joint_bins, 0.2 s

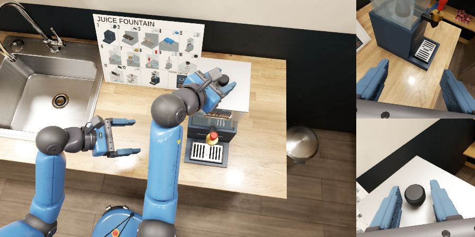R joints -20 48 82 -35 -79 -150, 788 -86 394, 81 -29 -50, -34 -94 0, 46. L joints 2 11 125 39 -93 147, 550 89 270, 54 -62 -57, -76 -66 0, 83. Torso joints 792. Base. Camera 463 -135 992, 27 17 -95, 47 -88 -2

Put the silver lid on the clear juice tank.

126 127 136 127 122 126 125 128 128 128 128 128 128 224 128 128 128 128
